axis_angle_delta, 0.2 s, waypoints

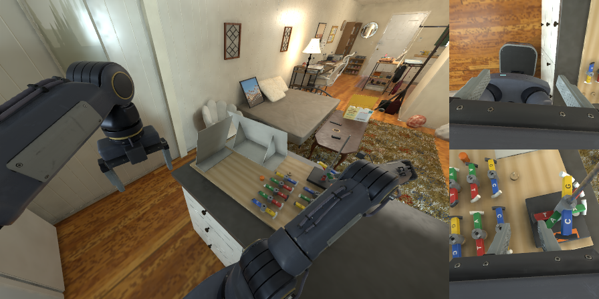R 100 -777 134, 64 2 -77, 5 -100 1, 44. L 373 -52 407, 0 0 -100, 0 -100 0, 110. Base. Camera 39 -54 701, 62 -47 -62, -60 -80 0

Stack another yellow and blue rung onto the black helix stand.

right position: 0.4 3.8 -3.0; rotation: 0.03 -0.03 1.00 11.5
left position: 0.0 -0.1 0.0
base: 0.0 0.0 0.0
